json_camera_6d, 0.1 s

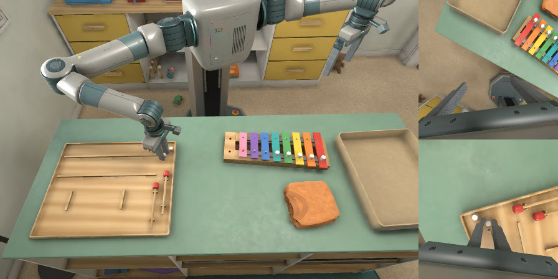R -188 62 1001, 2 57 82, -40 76 -51, 23. L 516 -300 970, 1 57 82, -79 51 -34, 128. Base. Camera 1658, -1 -57 -82
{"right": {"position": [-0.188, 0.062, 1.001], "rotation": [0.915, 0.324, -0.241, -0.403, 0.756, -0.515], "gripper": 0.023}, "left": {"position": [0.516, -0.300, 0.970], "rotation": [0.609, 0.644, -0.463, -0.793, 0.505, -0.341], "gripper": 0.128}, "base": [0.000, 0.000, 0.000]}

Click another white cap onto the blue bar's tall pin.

{"right": {"position": [-0.188, 0.062, 1.001], "rotation": [0.915, 0.325, -0.240, -0.404, 0.756, -0.516], "gripper": 0.009}, "left": {"position": [0.516, -0.300, 0.970], "rotation": [0.609, 0.644, -0.462, -0.793, 0.504, -0.342], "gripper": 0.128}, "base": [0.000, 0.000, 0.000]}
